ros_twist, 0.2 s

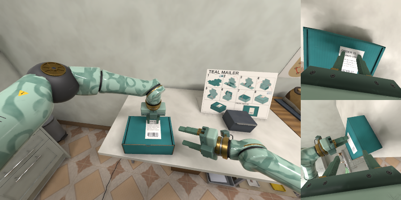R 411 -141 999, 54 75 -37, -21 -31 -93, 70. L 530 -15 958, 11 -1 -99, -1 -100 1, 36. Base. Head 0 38. Camera 151 -1 1395, 79 0 -62, 0 -100 0

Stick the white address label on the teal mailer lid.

right_twist: {linear: {x: 0.051, y: -0.210, z: 0.079}, angular: {x: -0.17, y: 0.11, z: 0.20}}
right_gripper: {position: 0.072}
left_twist: {linear: {x: -0.115, y: 0.001, z: -0.022}, angular: {x: 0.00, y: 0.00, z: 0.00}}
left_gripper: {position: 0.036}
cmd_vel: {linear: {x: 0.000, y: 0.000}, angular: {z: 0.00}}
head: {pan: 0.00, tilt: 0.00}
